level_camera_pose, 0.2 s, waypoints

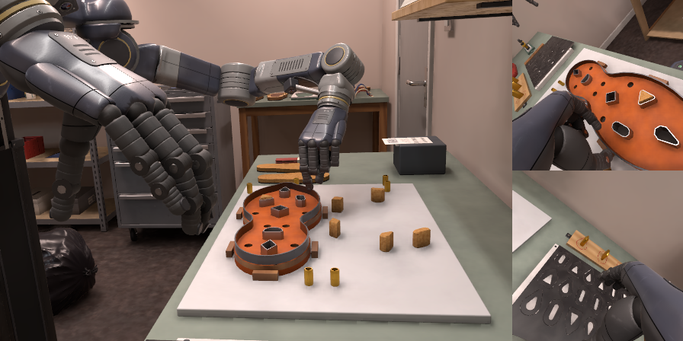R -105 117 365, 0 100 0, 98 0 -20, 96, tips 15 -12 123, 21 106 124, 4 106 125, -13 107 122, -28 104 102. L 96 254 904, -2 100 1, 48 0 88, 18, tips 15 -24 124, 15 -70 125, 6 -44 74, -10 -40 66, -21 -39 59. Base. Camera 331, -1 24 97, 100 6 0
R474529341500600500598500480096t500500500i500500500m500500500r500500500l500500500 L524564476498600501548500588018t500500500i500500500m500500500r500500500l500500500 B500500500

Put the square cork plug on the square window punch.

L530564476499600500546500589007t500499500i500502500m499500500r500499500l500500501
